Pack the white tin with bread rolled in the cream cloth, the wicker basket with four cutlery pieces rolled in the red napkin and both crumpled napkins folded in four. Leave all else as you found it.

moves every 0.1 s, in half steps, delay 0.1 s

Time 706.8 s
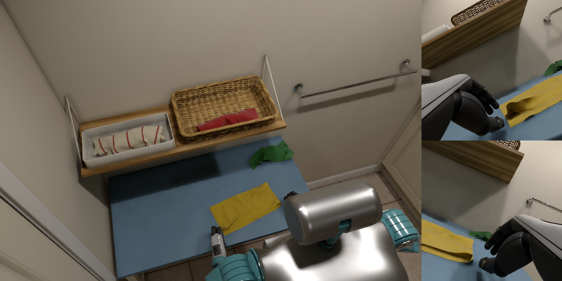C552 R578840420451568554490434574018t515530625i521563625m504563626e667793356 L497841383508568573535566434017t515469625i521437626m504437626e461785287

R519490507t500498500i500502500m500502500 L490490497
R519490505 L494488498t501502500i500499500m500498500
R517490505i500502500 L499484502498502501500m500499500
R517490507 L505476512491504502500t500502500i500498500m500498500
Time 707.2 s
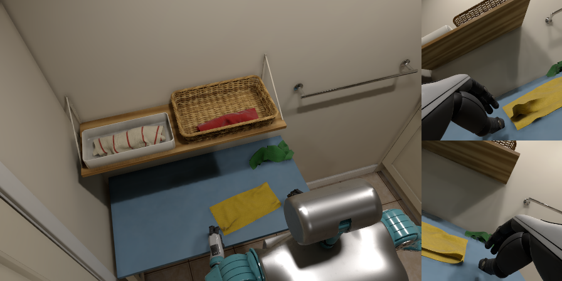C552 R582838421450568554490434574021t515529625i521565625m504565626e670790357 L496838383508569572535566433020t515471625i521436626m504435626e459783287

R519490507t500498500i500502500m500502500 L508470525484508504500m500499500
R521488508498500501500i500501500 L514460539478512506500t500502500i500498500m500498500
R521488508496498501500i500501500 L520456547473516507500m500499500
R519488507495498503500t500498500i500501500m500501500 L528456556469520508500t500502500i500498500m500498500
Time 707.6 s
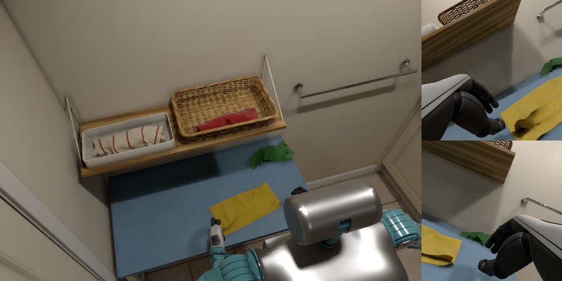C552 R586835423450569553490435575025t515527625i521566625m504567626e674787358 L499831390510579560527556422024t515473625i521434626m504434626e455780291

R520488510495498503500i500502500m500502500 L531464559466520509500i500499500m500499500
R522488510495498505500t500498500i500502500 L536476558469518508500t500502500i500498500m500498500
R522488510493496504500i500502500 L540490559473516509500m500499500e497506593
R523488508490496506500t500498500i500502500m500502500 L547498563475518509500t500502500i500498500m500498500e511510603
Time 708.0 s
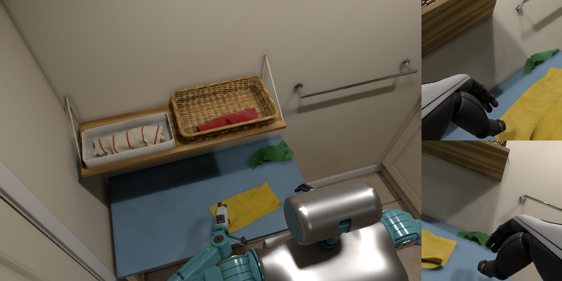C552 R590833424447569549490438578029t515525625i521569625m504569626e678782359 L506826402512591540512539409028t515475625i521432626m504432626e452780309

R522488510490496506500 L553502569475518509500m500499500e524514608
R522488512490496506500t500497500i500503500m501503500 L563504574475518509500t500502500i500498500m500498500e538514617
R522488512488496507500i500502500m501502500 L570504578474516511500t500501500i500499500m500499500e549508622
R522486510485494508500t500496500i500503500m500503500 L574504579476516510500t500502500i500498500m500498500
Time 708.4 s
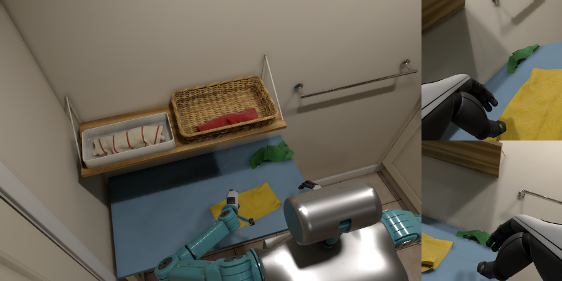C552 R594830426443571541490444582034t515523625i521572625m504572626e683776361 L519827416508597522498522402031t515476625i521430626m504430626e459782333

R520488510485494508500t501498500i500501500m500501500 L574506577478516511500i500499500m500499500
R520488510485494510500t501497500i500503500m500503500 L571508572481514509500i500499500m500498500
R518490511483494510500i500502500m500502500 L569508567483512508500m500499500
R518492511483494510500t500497500i500503500m500503500 L564508561486510506500t501501500i500499500
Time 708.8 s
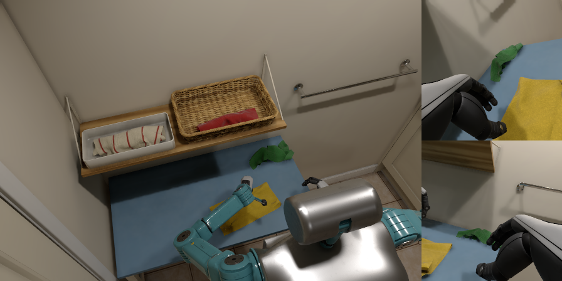C552 R599827428435571529490455589040t515519625i521575625m504575626e687770363 L535829433502600505486505401034t515478625i521429626m504428626e475781354

R516492509483492510500 L558508553488508505500
R514492508483492510500t500496500i500503500m500503500 L548510544493506504500
R512492508483494510500t500498500i500501500 L538510535
R510492509485494510500t500497500i500503500m500503500e505500489 L530510527500502500500e535490524
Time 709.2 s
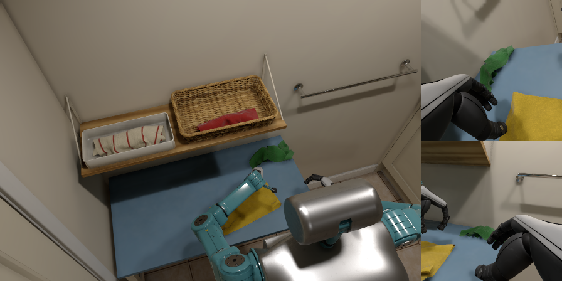C552 R601826430430569518488464593046t515516625i521577625m504578626e689766364 L544831441500600500482500402035t515478625i521428626m504428626e488778364

R506494508485492508500t500499500i500501500m500500499e497530460 L523512521
R507496506485494508500t500497500i500503500m500503499e484554437 L520512518
R511496505485496508500t500499500i500501500m500501500e479554442 L520514516
R513498506483496508500t500497500i500503500m500503500e482536466 L519518516
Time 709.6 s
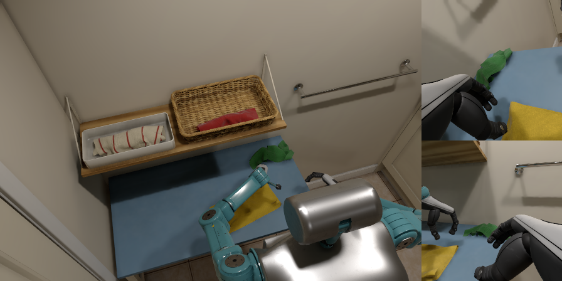C552 R603825430425566507486474596051t515514625i521579625m504580625e686774354 L549833445500600500481500402035t515478625i521428626m504428626e494777368

R508496508485494508500t500499500i500501500m500501500e489520489 L517522513
R506496508485494508500t500496500i500503500m500503500e491510502 L515520513
R505496505485494510500t500499500i500501500m500501500e495504509 L512520510
R505496505485494510500t500497500i500503500m500503500 L510518507
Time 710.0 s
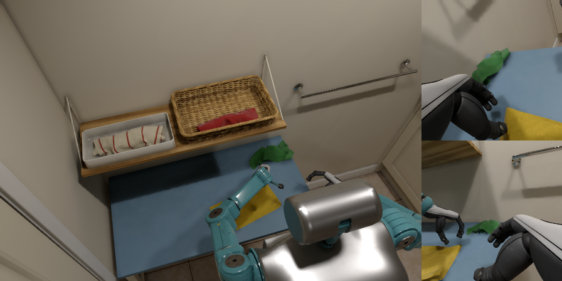C552 R604824431421561496483484597055t515512625i521582625m504582625e685777354 L552837447500600500481500402035t515478625i521428626m504428626e500777369

R503496505487494509500 L509520505
R503498505490496506500 L507514504e511494505
Re502494509
R500500500
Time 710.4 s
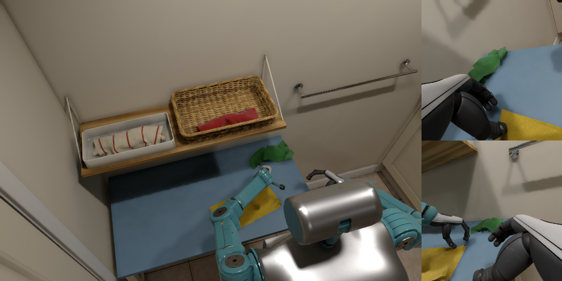C552 R604823432418557490481490598059t515510625i521584625m504584625e684777355 L553840448500600500481500402035t515478625i521428626m504428626e503776370

hold
hold
L498504499
L496508499
L494512500e499496502
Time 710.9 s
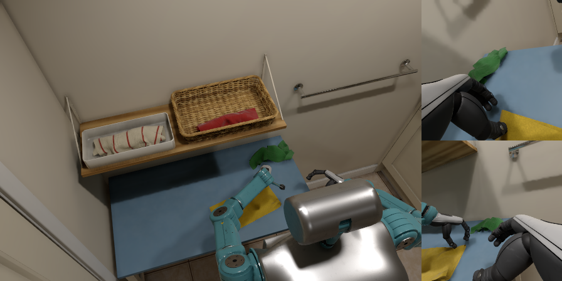C552 R604823432418557490481490598059t515510625i521584625m504584625e684776356 L553841448500600500481500402035t515478625i521428626m504428626e503777369

L496514501t500499500i500501500m500501500e499496504
L496512501e499496504
L496510499e499498502
Le499498502
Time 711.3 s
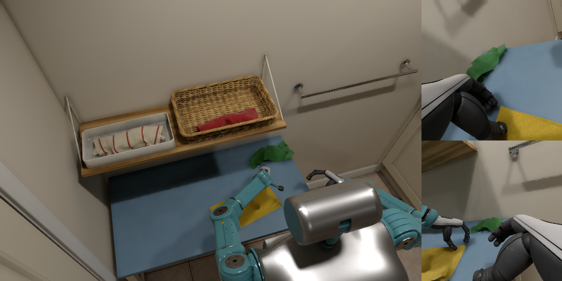C552 R604823432418557490481490598059t515510625i521584625m504584625e684776356 L552844448500600500481500402034t515478625i521429626m504429626e502776370

hold
hold
hold
L500502500
L500504500
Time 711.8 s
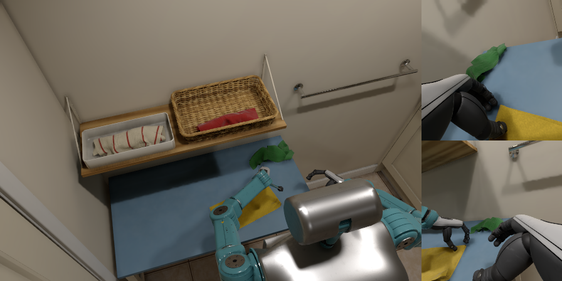C552 R604823432418557490481490598059t515510625i521584625m504584625e684776356 L552844448500600500481500402033t515477625i521429626m504429626e502776370

L500506500
L500508500
L500508500
L500506500
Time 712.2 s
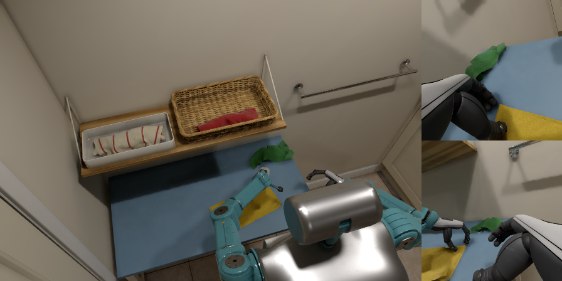C552 R604823432418557490481490598059t515510625i521584625m504584625e684776356 L552845448500600500481500402033t515478625i521429626m504429626e503776370

L500508500
Lt500500499
Lt501497499i500502499m500501499
L499506498t501488497i499508498m500504498
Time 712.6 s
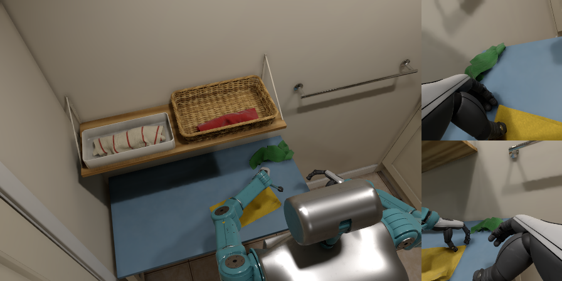C552 R604823432418557490481490598059t515510625i521584625m504584625e684776356 L552845448500600500481500402034t514478624i521429626m504429626e503776370

L497506495t502476494i499515496m501508498
Lt504467488i499521493m501511497
L499504498t504471487i500519493m500511496
Lt502482492m500508497
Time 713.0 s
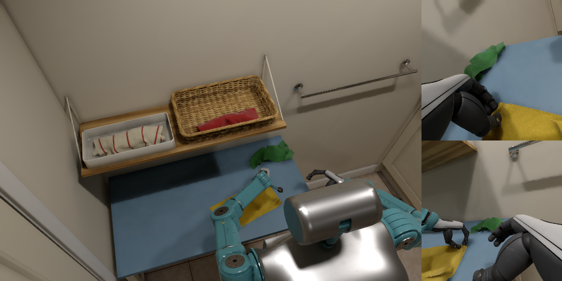C552 R604823432418557490481490598059t515510625i521584625m504584625e684776356 L552846448500600500482500402000t516456619i520443622m505439622e503777369

L499502496t502484493i499513496m500504499
L499506496t502488495i498512496m500502501
L499508496t501489495i499512496
Lt501492497i500510497m500501501
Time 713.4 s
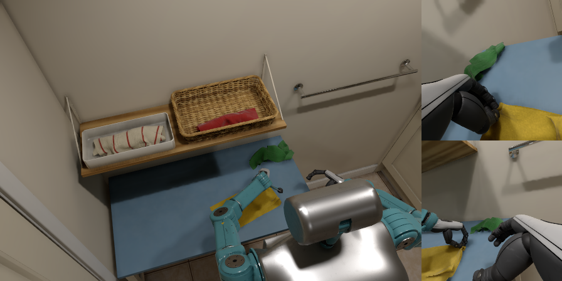C552 R604823432418557490481490598059t515510625i521584625m504584625e684776356 L552846447500600501481501402000t516455620i520442623m504444622e502777369

L497510495t501494498i500509498m500500501
L498510493t501495499i499508498
L498510493t501492497i499510497m500501500
L498510493t501492498
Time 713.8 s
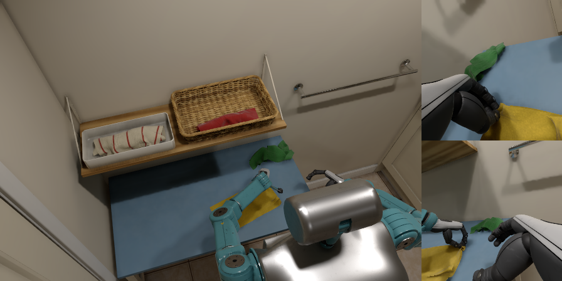C552 R604823432418557490481490598059t515510625i521584625m504584625e684776356 L552845447500600501481501402000t516455620i521443624m504444623e502777369

L496510491t502489496i499512496m500502500
Lm500503500
L496510493t502483492i499516493m500505498
L496510493
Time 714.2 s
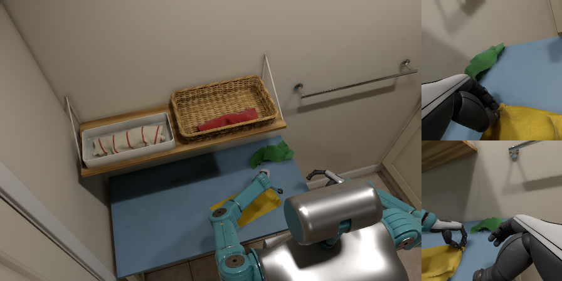C552 R604823432418557490481490598059t515510625i521584625m504584625e684776356 L552845446500600501481501402000t515455621i520443624m504445623e501777368

Lt504476487i500522490m501507496
L496508493t504475486i500523490m501508496
hold
L495510495498498501500t505474485i501524489
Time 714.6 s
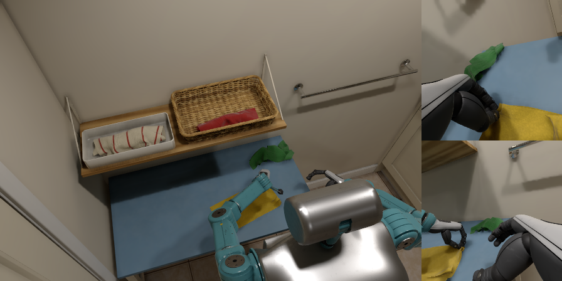C552 R604823432418557490481490598059t515510625i521584625m504584625e684776356 L552845445500600501481501402000t515455621i519443625m505446623e500778368

Lm500509496
L498510493i500524488
L498508493t504473485
hold
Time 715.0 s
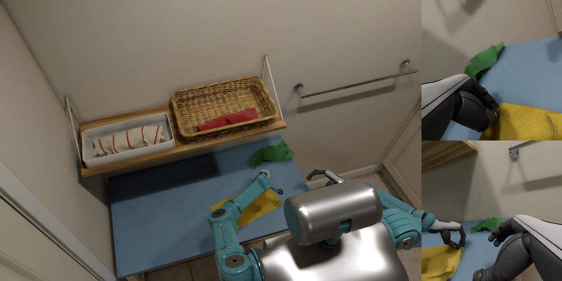C552 R604823432418557490481490598059t515510625i521584625m504584625e684776356 L552845445500600501482501402000t515454621i520443625m504447623e500778368

L497510497i500525488
hold
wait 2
R496502499499498504500 L497500495
R492502500498498506500 L495492495
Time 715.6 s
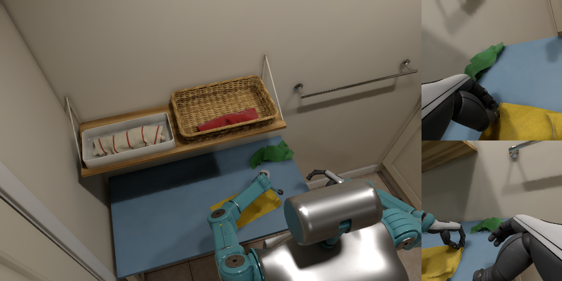C552 R604823432418557490481490598059t515510625i521584625m504584625e684777355 L552845445500600500482500402000t515454621i520443625m504447623e500778368

R490502499496500507500e495504505 L495482495m500508496
R490500499496500507500e498502508 L497474495500502500500
R490502497496498507500e495506505 L500470494m501508496
R488502499498498508500e491510502 L500468494498500501500
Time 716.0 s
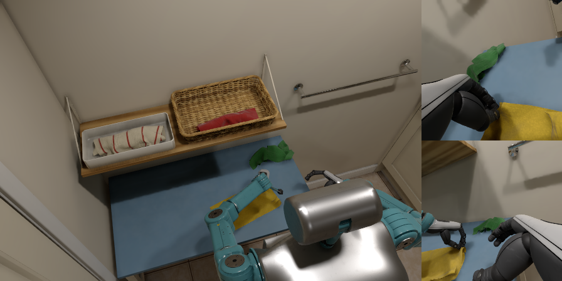C552 R602823431415552488480492598059t515510625i521584625m504584625e683778356 L551841443500600500481500402000t515454621i520443625m503449623e496777368

R486502498497498510500e489510503 L499462489498498501500
R487504496495498509500 L500458485500496500500i499526488
R487504496495498511500 L500452479500492500500
R484502498495498511500 L501446475500488500500t504473485
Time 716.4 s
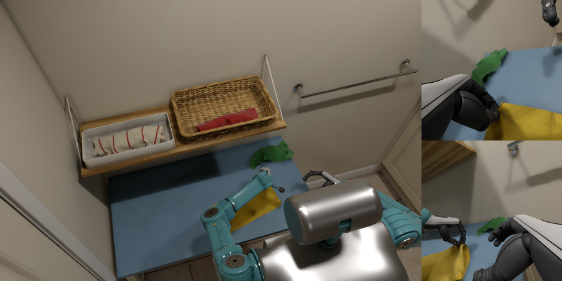C552 R599824431413546485479493598059t515510625i521584625m504584625e680781356 L551833441500600500484500401000t516454621i521444625m505448623e492776368

R484502500495498511500 L502442471500486500500t503472484m500508496
R484504498495498511500 L502442469500484500500
R484504498495498511500 L502442469498484499500e488488505
R484504498495498511500 L500444471498486499500
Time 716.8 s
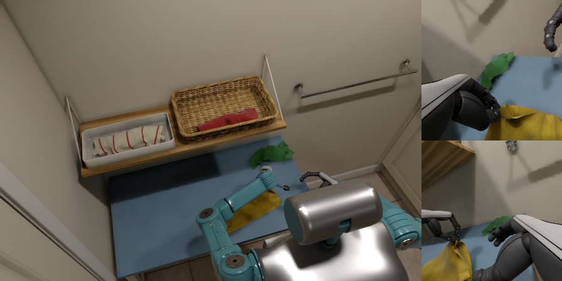C552 R596824430409538482478495598059t515510625i521584625m504584625e676785356 L551821435500600500494500400000t517454621i522444625m504450623e489774368

R482504497495498511500 L497448472499486502500
R482504497495498511500 L497452472499488502500i497525487
R484502498497498512500 L497454474500488500500
R486504498497498510500 L494458476500490500500
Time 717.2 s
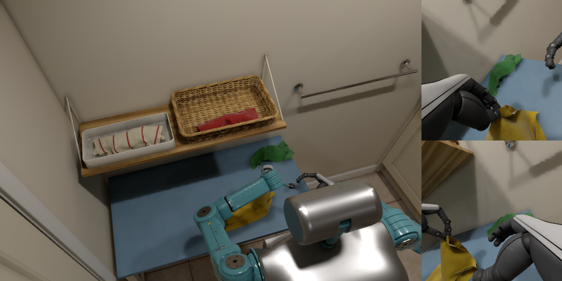C552 R592824430407530479477496597059t515510625i521584625m504584625e672789356 L551810429500600500503500400000t517454621i522444625m504450623e488773369

R488504497495498509500 L494464478500490500500
R488502497495498509500 L493466479498490501500
R488502499496498507500 L495468480498492501500
R490502499496498507500 L495470480500492500500t503471484
